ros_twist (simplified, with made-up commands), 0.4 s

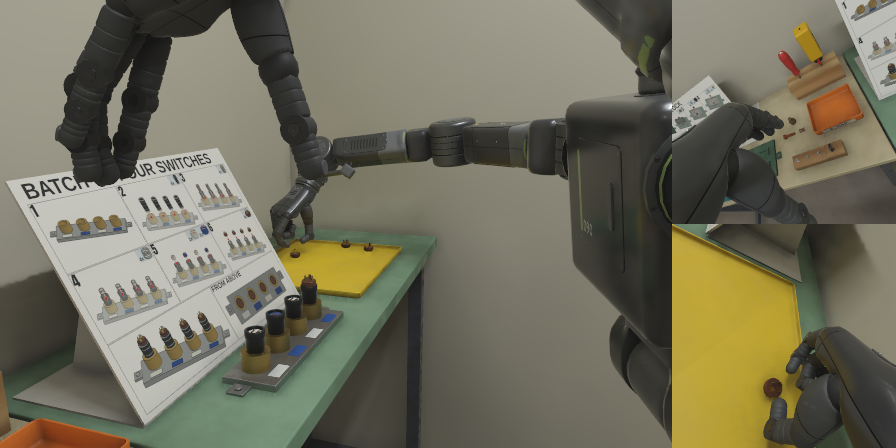R 577 -475 26, 0 0 -100, 61 79 0, 18, tips 17 24 107, 17 70 107, 6 44 74, -10 40 66, -22 39 59. L 439 369 311, 0 0 -100, -100 0 0, 96, tips 15 12 123, 21 -106 124, 4 -106 125, -13 -107 122, -28 -104 102. Base. Camera 325 672 343, 13 -97 -22, -99 -13 -2

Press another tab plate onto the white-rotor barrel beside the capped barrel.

right_twist: {linear: {x: 0.004, y: 0.007, z: -0.046}, angular: {x: 0.00, y: 0.00, z: 0.00}}
right_gripper: {position: 0.018}
right_thumb: {thumb_x: 0.000, thumb_y: 0.000, thumb_z: 0.000}
right_index: {index_x: 0.000, index_y: 0.000, index_z: 0.000}
right_middle: {middle_x: 0.000, middle_y: 0.000, middle_z: 0.000}
right_ring: {ring_x: 0.000, ring_y: 0.000, ring_z: 0.000}
right_little: {little_x: 0.000, little_y: 0.000, little_z: 0.000}
left_twist: {linear: {x: 0.000, y: 0.000, z: 0.000}, angular: {x: 0.00, y: 0.00, z: 0.00}}
left_gripper: {position: 0.096}
left_thumb: {thumb_x: 0.000, thumb_y: 0.000, thumb_z: 0.000}
left_index: {index_x: 0.000, index_y: 0.000, index_z: 0.000}
left_middle: {middle_x: 0.000, middle_y: 0.000, middle_z: 0.000}
left_ring: {ring_x: 0.000, ring_y: 0.000, ring_z: 0.000}
left_little: {little_x: 0.000, little_y: 0.000, little_z: 0.000}
cmd_vel: {linear: {x: 0.000, y: 0.000}, angular: {z: 0.000}}
